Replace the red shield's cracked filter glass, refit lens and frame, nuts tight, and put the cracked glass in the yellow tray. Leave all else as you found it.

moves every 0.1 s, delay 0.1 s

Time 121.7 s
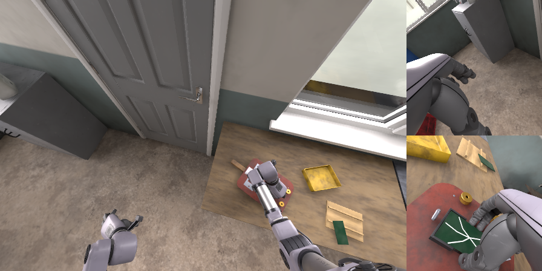C563 R601728283501600499578498437048t515513624i523576625m505576625r489540561l473538556e579653222 L416693245495599512592509462096t515512623i526395624m505394625r484394622l460398603e431637147 E485563

hold
Rl500501499
R500503500
R500504500
R499505499
hold
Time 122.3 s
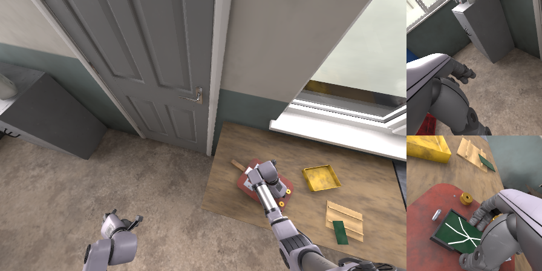C563 R602728283501600499578498437048t513514624i523576625m505576625r488541560l473539554e579653223 L416693245495599512592509462096t515512623i526395624m505394625r484394622l460398603e431637147 E485563

R499503498
R499501498
R499499499
R500497499
R500494500
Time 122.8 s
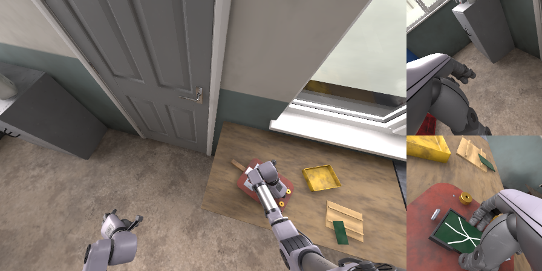C563 R601727282501600499578498437048t514514624i523576625m505576625r488541560l473539554e579653222 L416693245495599512592509462096t515512623i526395624m505394625r484394622l460398603e431637147 E485563

R500491500
R500488500
R500486500
R500486500
R500489500
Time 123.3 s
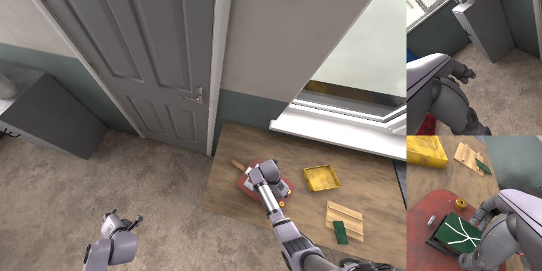C563 R601722282502600499578498437048t514514624i523576625m505576625r488541560l473539554e581652221 L416693245495599512592509462096t515512623i526395624m505394625r484394622l460398603e430637147 E485563

R500494501
R500498500
hold
hold
R507495502503497498500
R516489503507493495500
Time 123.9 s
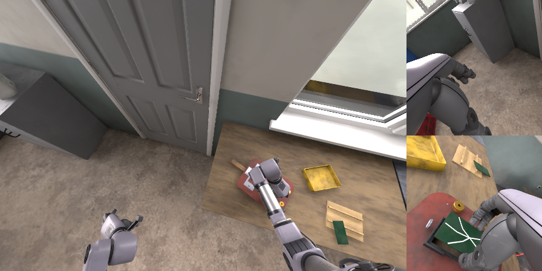C563 R601719282502600498578498437048t514514624i523576625m505576625r488541560l473539554e581652220 L416693245495599512592509462096t515512623i526395624m505394625r484394622l460398603e431637147 E485563

R525487503510491492500
R530488504510490491500
R533490507510489489500
R536491507509489488500
R537494507507489487500
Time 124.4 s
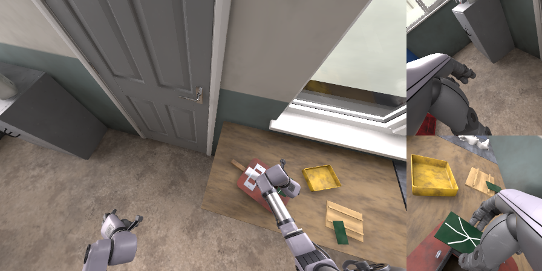C563 R615713286514598516587495450048t514514624i523576625m505576625r488541560l473539554e590650212 L416693245495599512592509462096t515512623i526395624m505394625r484394622l460398603e430637147 E485563

R539495508506488487500
R543497509502487488500
R547498509499487490500
R550500511495487493500
R551501512492487497500
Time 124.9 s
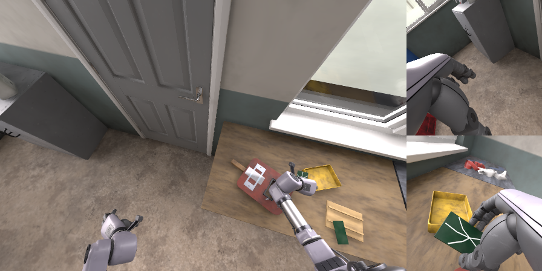C563 R637711291529592527593479470048t514514624i523576625m505576625r488541560l473539554e602645209 L416693245495599512592509462096t515512623i526395624m505394625r484394622l460398603e430637147 E485563

R548503512490487501500
R544504510488488505500
R542506510487488507500
R540507511488488509500
R538509510490489510500
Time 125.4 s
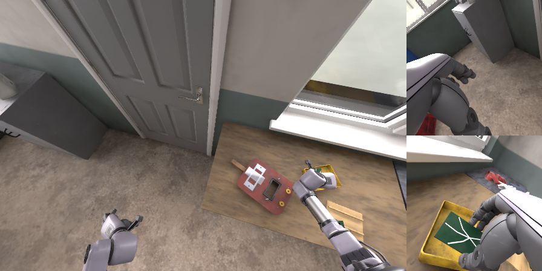C563 R662713297521597515598479497048t514514624i523576625m505576625r488541560l473539554e617636217 L416693245495599512592509462096t515512623i526395624m505394625r484394622l460398603e430637147 E485563

R535510508490490510500
R529510507492491509500
R519508505495494507500
R510505502497497504500
hold
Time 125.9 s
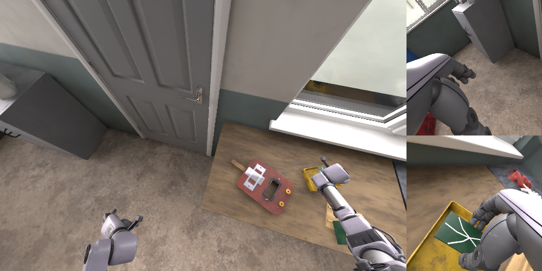C563 R677719300503600501599497516048t514514624i523576625m505576625r488541560l473539554e622632229 L416693245495599512592509462096t515512623i526395624m505394625r484394622l460398603e430637147 E485563

R500500500
hold
R500502500501500500500
R500511500502500500500
R500520500503500500500
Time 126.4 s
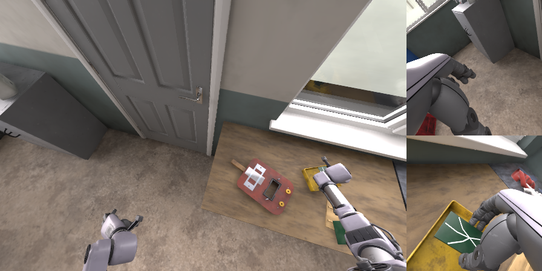C563 R678720301502600501599498517048t514514624i523576625m505576625r488541560l473539554e622632230 L416693245495599512592509462096t515512623i526395624m505394625r484394622l460398603e431637147 E485563

R498524500504500501500
R500522499505500501500
R501518499505500500500
R500515499505500500500
R499510500
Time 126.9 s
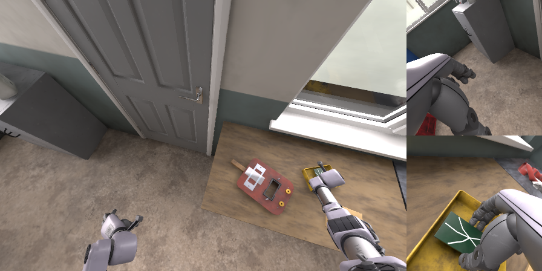C563 R678731301500600509599498517048t514514624i523576625m505576625r488541560l473539554e614637238 L416693245495599512592509462096t515512623i526395624m505394625r484394622l460398603e431637147 E485563

R500506499
R500503500
hold
hold
hold
R500501499500501500500t501503500i500499500m500499500
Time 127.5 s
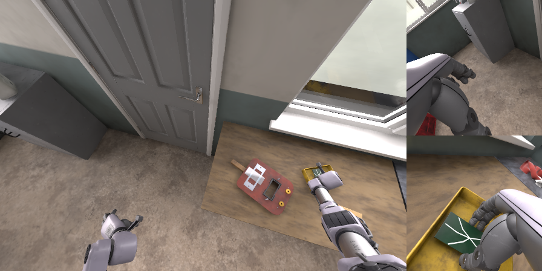C563 R678733301500599510599498517048t514513624i523576625m505576625r488541560l473539554e611638241 L416693245495599512592509462096t515512623i526395624m505394625r484394622l460398603e431637147 E485563

R500500499t499500500i500499500m500500501
Rt500499500i500501500m500501500
Rt500499500i500501500m500501500
Rt500499500i500502500m500502500
R500499500t500499500i500502500m500502500
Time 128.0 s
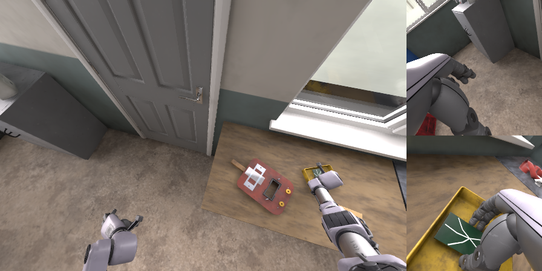C563 R678733300500599510599498516050t513512624i523577625m505577625r488541560l473539554e611638241 L416693245495599512592509462096t515512623i526395624m505394625r484394622l460398603e431637147 E485563

R500495501498500499500t500495500i501505500m500506500
R501490501496500499500t501496500i501506500m500506500r500499503l500499503
R501484502494500499500t501498500m500505500r500499505l500499504
R500480501492500499500r500499505l500499504
R500477501t501501500i500501500l500500503
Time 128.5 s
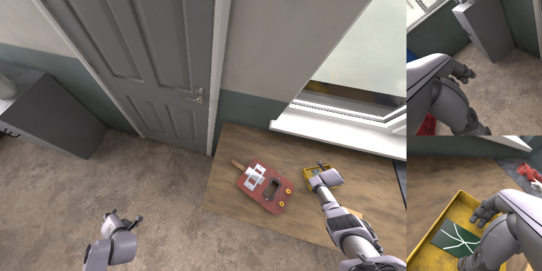C563 R678729301501600505599498516060t514508624i524583625m505583625r489540562l473538556e614637238 L416693245495599512592509462096t515512623i526395624m505394625r484394622l460398603e431637147 E485563

R500477498498500499500r500500502
R500481483504501494500
R498487469509503489500
R497492459511504486500
R498495459511504485500
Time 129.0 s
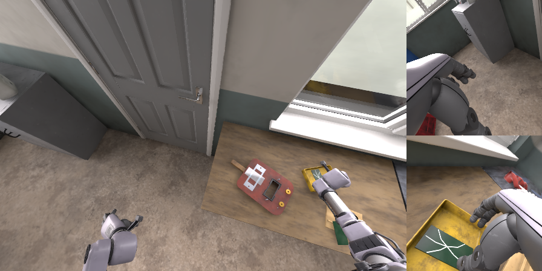C563 R679719294511599507598488514060t515509624i524584625m505584625r489540566l473538559e623631222 L416693245495599512592509462096t515512623i526395624m505394625r484394622l460398603e430637147 E485563

R498497457511504485500
R498498452510504485500
R499500446508505487500
R500502445505506491500
R501504445502506497500
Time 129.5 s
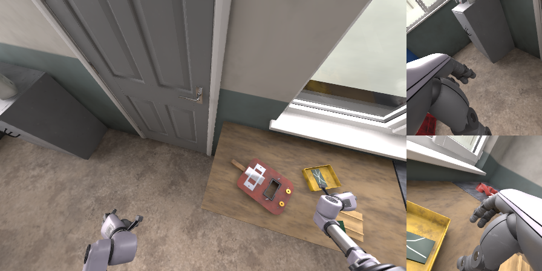C563 R679716271538590521592461502060t515509624i524584625m505584625r489540566l473538559e623629202 L416693244495599512592509462096t515512623i526395624m505394625r484394622l460398603e430637147 E485563

R502506445500505503500
R503509445499505510500
R503511448498505515500
R504514452498504518500
R504517457499503518500
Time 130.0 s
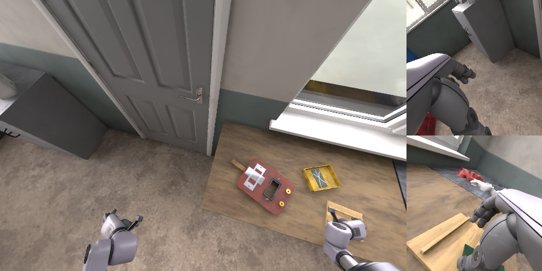C563 R680720242531593518595470492060t515509624i524584625m505584625r489540566l473538559e625620188 L416693245495599512592509462096t515512623i526395624m505394625r484394622l460398603e430637147 E485563

R503517468500503515500
R502514477500502512500
R501508489500501507500
hold
hold
